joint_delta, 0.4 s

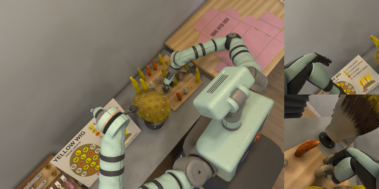R joints 53 60 -53 109 106 -64 -17, 451 -141 72, -1 0 -100, 13 99 0, 13, tips 14 28 103, 20 53 104, 5 54 105. L joints 132 92 -66 108 147 -125 92, 419 275 540, 0 0 -100, -100 0 0, 81, tips 13 10 103, 18 -89 104, 3 -90 105. Torso joints 189. Base. Camera 93 340 1302, 34 -26 -91, -78 -61 -12

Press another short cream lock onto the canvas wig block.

R583554521562584446586487t500515495i499492499m500490497 B500500500
